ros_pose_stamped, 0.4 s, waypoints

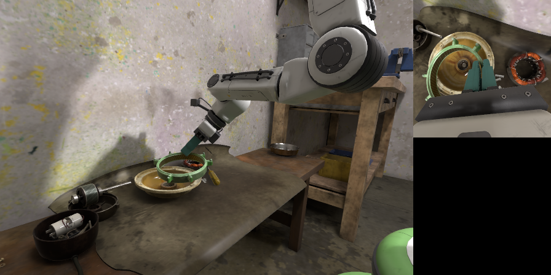R 645 27 576, 55 36 -75, 56 -83 1, 8. Camera 115 520 766, 66 -73 -20, -74 -67 3
pose: {position: {x: 0.6445, y: 0.0268, z: 0.5760}, orientation: {x: -0.895, y: -0.276, z: -0.337, w: 0.099}}
gripper: {position: 0.0084}

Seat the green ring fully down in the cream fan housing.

pose: {position: {x: 0.6592, y: 0.0347, z: 0.5680}, orientation: {x: -0.897, y: -0.261, z: -0.330, w: 0.137}}
gripper: {position: 0.0000}
